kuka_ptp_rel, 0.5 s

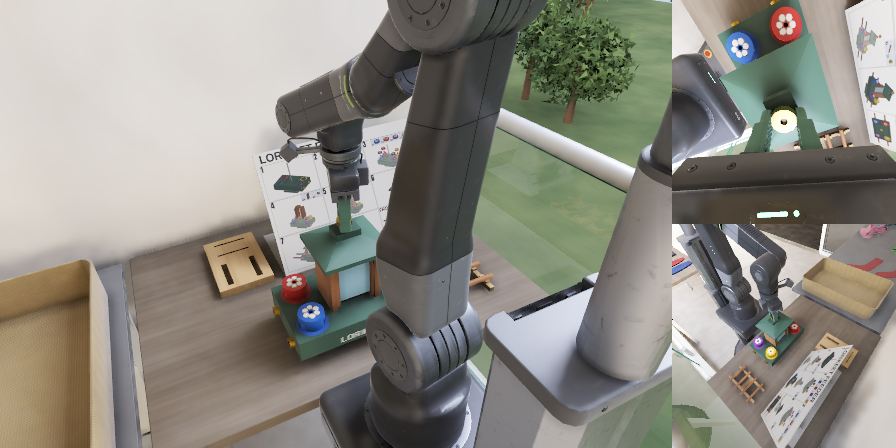R joints -9 4 112 0 64 -62, 350 -18 259, 0 0 -100, 95 -32 0, 27. Torso joints 470. Base. Camera -294 258 738, 76 -31 -57, -41 -91 -6

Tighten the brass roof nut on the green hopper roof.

PTP_REL {A1 -0.11, A2 0.04, A3 0.03, A4 -0.15, A5 -0.02, A6 60.34}
GRIP(0.3)
